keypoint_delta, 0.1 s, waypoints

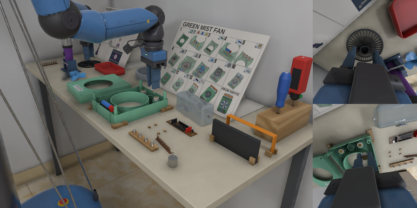R -10 353 926, 0 100 0, 50 0 -87, 18. L -359 407 1481, 0 100 0, -14 0 -99, 52. Base. Camera 451, 0 42 91, 100 0 0

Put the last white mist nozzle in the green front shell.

R489513539502500494494501510 L500500500 B500500500
